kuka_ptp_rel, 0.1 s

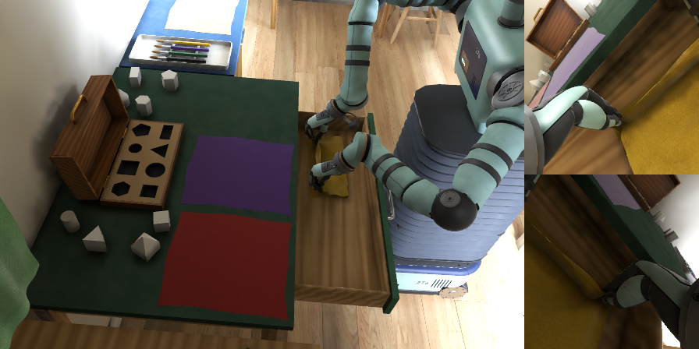R joints 113 15 -126 93 -143 58 -68, 505 27 737, -3 0 -100, 100 3 -3, 0, tips 11 33 105, 19 40 105, 3 40 106. L joints 51 62 -63 115 49 -78 98, 500 217 737, -2 0 -100, -100 -3 2, 0, tips 13 -36 105, 18 -43 106, 4 -38 105. Torso joints 186. Base. Camera 681 1032 1728, -1 -65 -76, -100 -4 5

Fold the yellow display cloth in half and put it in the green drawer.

R: PTP_REL {A1 0.58, A2 -0.03, A3 -0.19, A4 0.91, A5 -1.25, A6 0.89, A7 0.86}
L: PTP_REL {A1 -0.16, A2 0.17, A3 0.16, A4 0.66, A5 -0.68, A6 -0.42, A7 0.50}
